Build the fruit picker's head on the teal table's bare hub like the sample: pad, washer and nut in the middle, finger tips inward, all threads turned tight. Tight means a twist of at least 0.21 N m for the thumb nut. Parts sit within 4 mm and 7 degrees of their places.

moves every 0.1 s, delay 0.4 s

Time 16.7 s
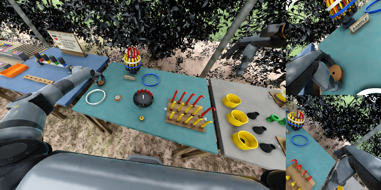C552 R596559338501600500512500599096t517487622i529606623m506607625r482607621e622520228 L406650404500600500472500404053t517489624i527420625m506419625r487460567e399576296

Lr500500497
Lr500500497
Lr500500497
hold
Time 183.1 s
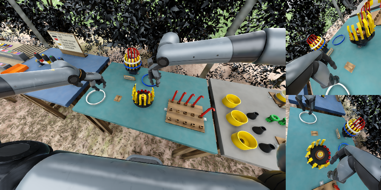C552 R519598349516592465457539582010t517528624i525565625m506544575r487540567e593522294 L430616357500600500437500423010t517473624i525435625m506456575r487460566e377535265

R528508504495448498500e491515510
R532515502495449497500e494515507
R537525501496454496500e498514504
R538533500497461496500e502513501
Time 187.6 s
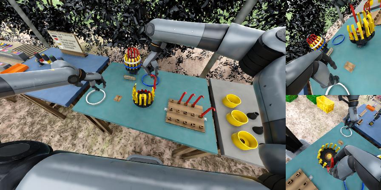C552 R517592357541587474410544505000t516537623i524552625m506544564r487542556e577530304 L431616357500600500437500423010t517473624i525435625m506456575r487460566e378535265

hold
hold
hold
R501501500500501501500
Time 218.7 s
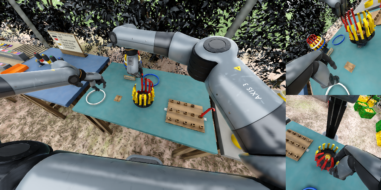C552 R498596365536588532469544415000t516537623i524553625m506545563r487542557e544536308 L431616357500600500437500423010t517473624i525435625m506456575r487460566e378535265

R500503500
R499503500
R499503500
R500503500
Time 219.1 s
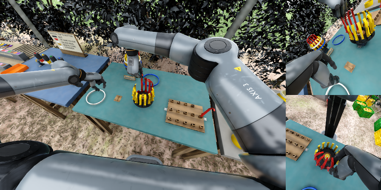C552 R499598365535588532467544417000t516537623i524553625m506545563r487542557e545536308 L431616357500600500437500423010t517473624i525435625m506456575r487460566e378535265

R500503500
R500504500
R500505499
R500505499
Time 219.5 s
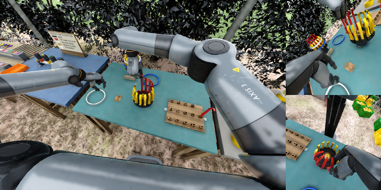C552 R498599365535588532467544417000t516537623i524553625m506545563r487542557e545537308 L431616357500600500437500423010t517473624i525435625m506456575r487460566e378535265

R500505500
R500505500t503509497r500501500
R501505500
R501505500
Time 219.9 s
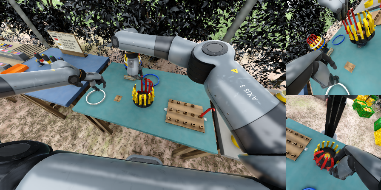C552 R498601365535588532467544417000t516537623i524553625m506545563r487542557e545538308 L431616357500600500437500423010t517473624i525435625m506456575r487460566e378535265

R500505500
hold
R500501500
R500500500
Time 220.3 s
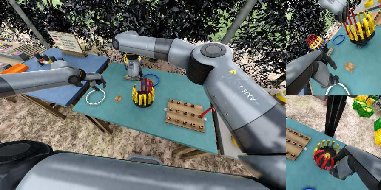C552 R498604365535588532467544417000t516538623i524553625m506545563r486543557e545539308 L431616357500600500437500423010t517473624i525435625m506456575r487460566e378535265

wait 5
Rt502505499i500495499
R500499500t500501500i500499500
Rt500499500i500501500
R500499500t500499500i500502500
R499498499t500498499i500502499
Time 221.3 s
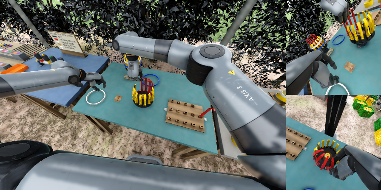C552 R498604365535588532467544417000t516537623i524553625m506545563r486543557e544540308 L431616357500600500437500423010t517473624i525435625m506456575r487460566e378535265

R498496499t500497500i500502500
R494486497t501492500i501509500m500499504r500499503
R491475493500501500500i501509500m500500506r500499505
R495466487500502500500m500500506r500499505
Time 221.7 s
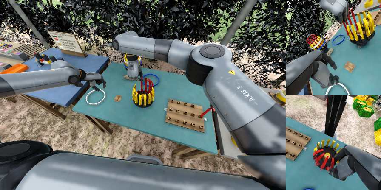C552 R498604365535588532467544417000t516535623i524555625m506545563r486543557e544540308 L431616357500600500437500423010t517473624i525435625m506456575r487460566e378535265

R506465482500503500500m500500506r500499505
R527478478500505500500m500500505r500499505e545479499
R547493476499507500500m500499505r500499504e560483496
R560503475499508500500e567490491
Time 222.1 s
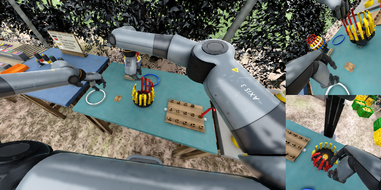C552 R495597363535588532466544417009t517529623i525563625m506544567r487542560e544537308 L431616357500600500437500423010t517473624i525435625m506456575r487460566e378535265

R564507475499508500500r500499501e568495485
R564509474498508499500e564498479
R564509474498509499500e559496473
R563510474499509499500e555497468
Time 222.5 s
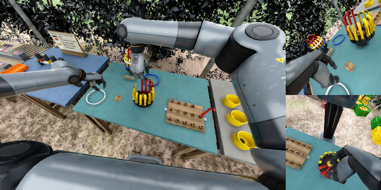C552 R509589354537588530460544420010t517527623i525565625m506544574r487541566e561529307 L431616357500600500437500423010t517473624i525435625m506456575r487460566e378535265

R564509474499508500500e551498464
R564510475499508500500e547499460
R565511475499508499500
R568518474499508499500
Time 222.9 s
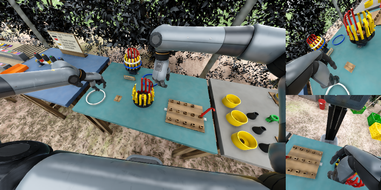C552 R532591344541588525452544424010t517527623i525565625m506543575r487540566e589527298 L430616357500600500437500423010t517473624i525435625m506456575r487460566e378535265

R570525474499508500500
R568532477499507500500
R563537480499505499500e518506464
R548537486499503499500
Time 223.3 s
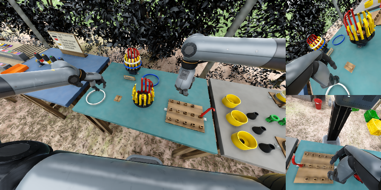C552 R564596332544588520443544431010t517527623i525565625m506543575r487540566e609526281 L430616357500600500437500423010t517473624i525435625m506456575r487460566e378535265

R532533492500502499500
R518522496
R508512499
R502504500500500500500
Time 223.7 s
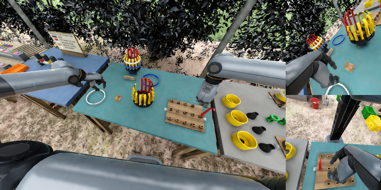C552 R592611322546588514436544436010t517527623i525565625m506543575r487540566e621530262 L430616357500600500437500423010t517473624i525435625m506456575r487460566e377535265

R500501500
hold
hold
hold
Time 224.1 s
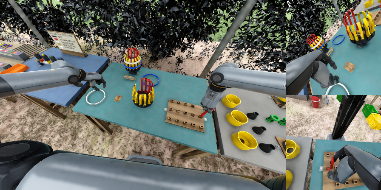C552 R599619320547587514436544437010t517527623i525565625m506543575r487540566e623532259 L430616357500600500437500423010t517473624i525435625m506456575r487460566e378535265

R500501500t500504500i500496500
R499501500
hold
Rt500503500i500496500
Rt500503500i500496500
Rt500503500i500496500
Rt500503500i500496500
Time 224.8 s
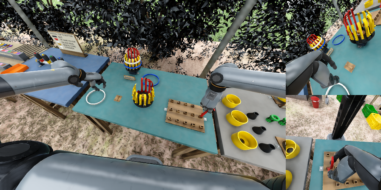C552 R599619320546587514436544437006t517530623i525562625m506543575r487540566e623532259 L430616357500600500437500423010t517473624i525435625m506456575r487460566e378535265

Rt500503500i500496500
Rt500503500i500496500
Rt500504500i500495500
R500497500t500501499i500498499
